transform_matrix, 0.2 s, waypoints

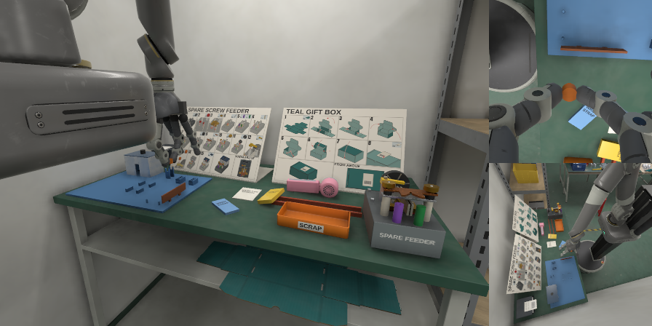R 438 154 957, 1 0 -100, 100 7 1, 13, tips 0 -21 176, 30 95 176, 0 16 178, -30 98 175. Base. Camera -99 -325 1130, 87 40 -27, 42 -91 -1
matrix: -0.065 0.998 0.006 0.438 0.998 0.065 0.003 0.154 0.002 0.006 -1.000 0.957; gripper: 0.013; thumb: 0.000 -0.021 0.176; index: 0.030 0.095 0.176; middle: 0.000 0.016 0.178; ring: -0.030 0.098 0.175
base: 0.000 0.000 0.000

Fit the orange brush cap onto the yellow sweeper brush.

matrix: -0.064 0.998 -0.002 0.460 0.998 0.064 0.000 0.063 0.000 -0.002 -1.000 0.976; gripper: 0.000; thumb: 0.000 -0.013 0.173; index: 0.030 0.095 0.175; middle: 0.000 0.005 0.173
